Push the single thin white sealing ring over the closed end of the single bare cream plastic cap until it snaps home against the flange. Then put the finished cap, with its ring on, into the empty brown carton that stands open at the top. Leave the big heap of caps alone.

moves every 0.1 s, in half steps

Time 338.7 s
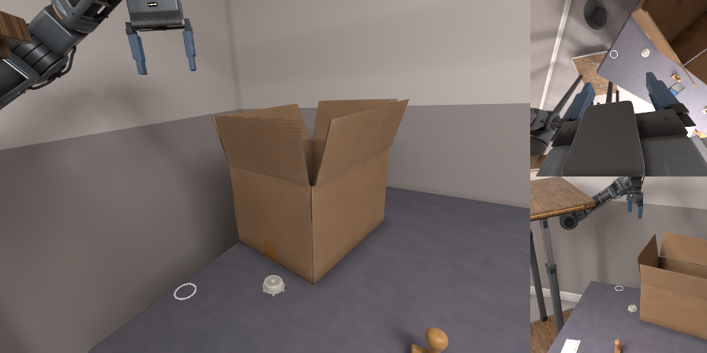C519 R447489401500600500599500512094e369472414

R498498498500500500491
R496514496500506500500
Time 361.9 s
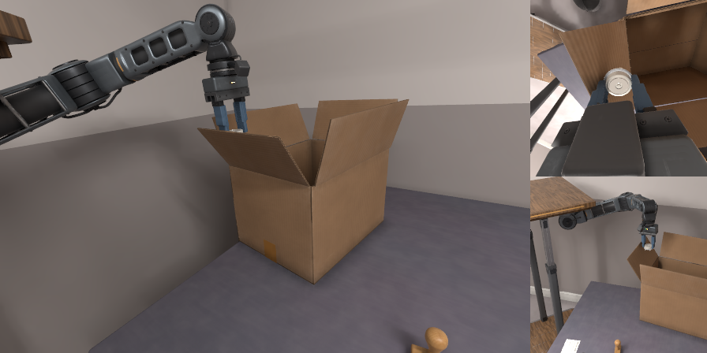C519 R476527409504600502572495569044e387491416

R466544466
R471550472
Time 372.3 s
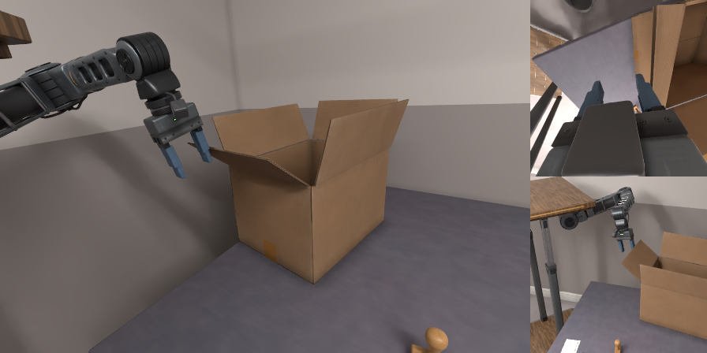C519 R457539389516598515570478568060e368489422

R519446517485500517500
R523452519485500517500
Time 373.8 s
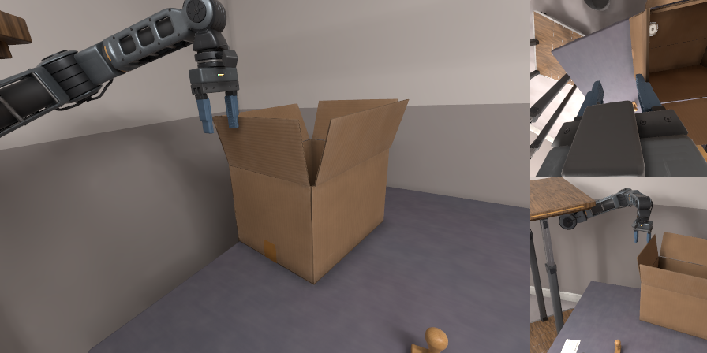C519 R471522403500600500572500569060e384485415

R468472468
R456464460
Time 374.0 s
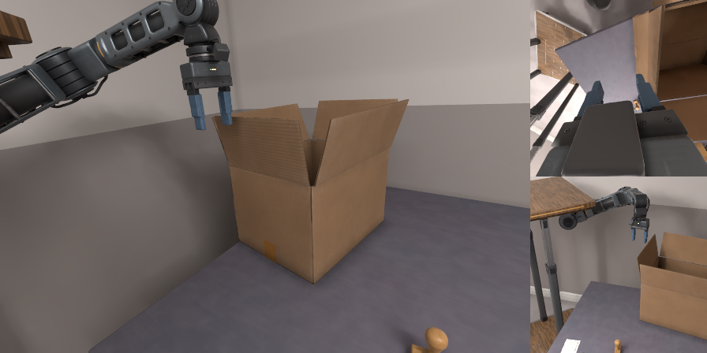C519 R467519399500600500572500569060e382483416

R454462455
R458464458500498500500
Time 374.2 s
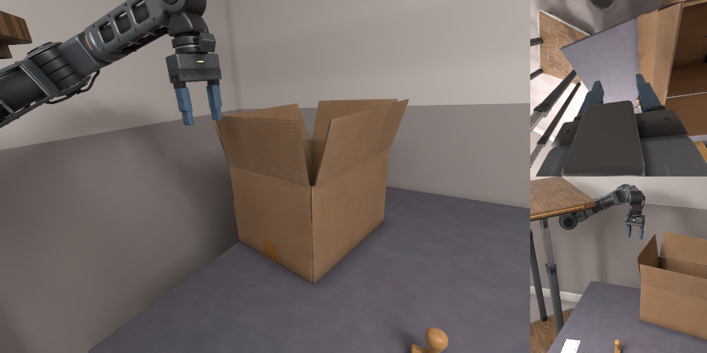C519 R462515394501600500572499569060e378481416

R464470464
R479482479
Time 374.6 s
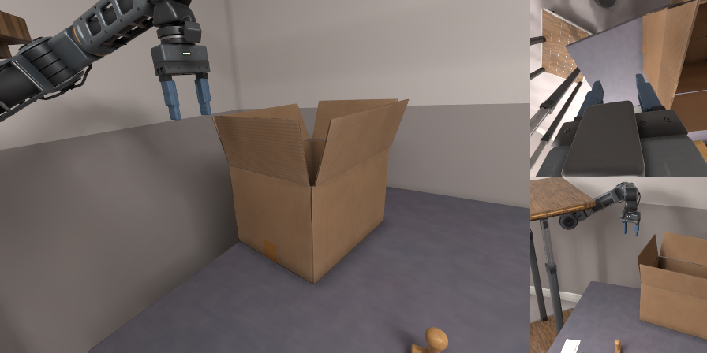C519 R459512391500600500572500570060e375478415

hold
hold
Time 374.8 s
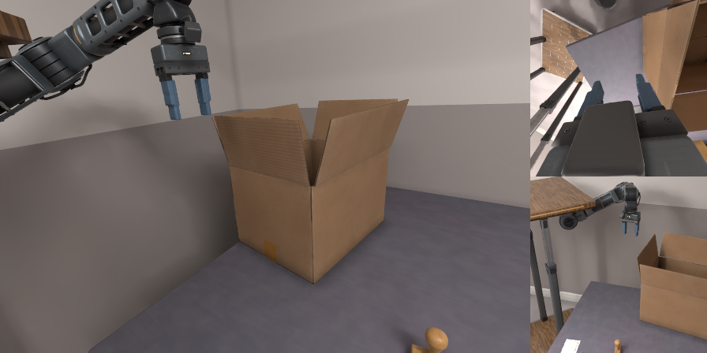C519 R459512391500600500572500570060e375478415

hold
hold
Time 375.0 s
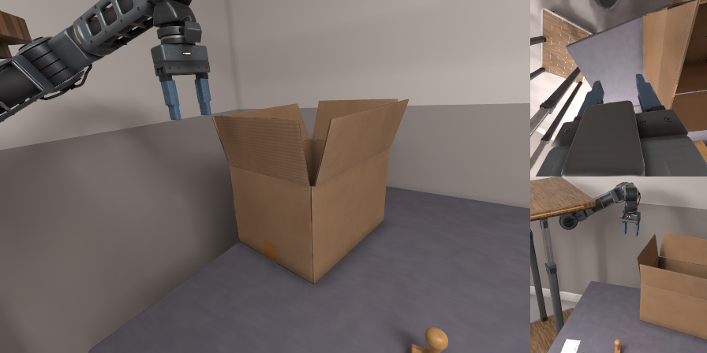C519 R459512391500600500572500570060e375478415

hold
hold
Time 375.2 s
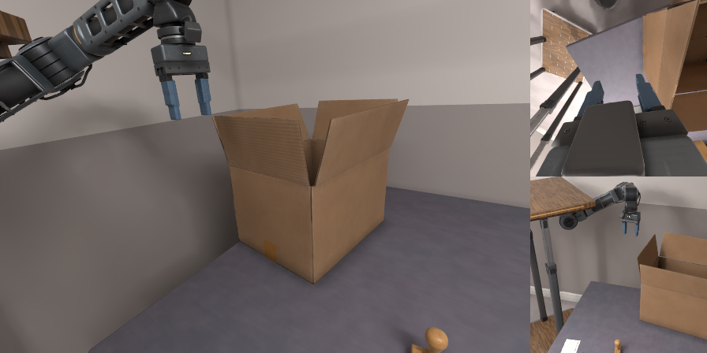C519 R459512391500600500572500570060e375478415

done
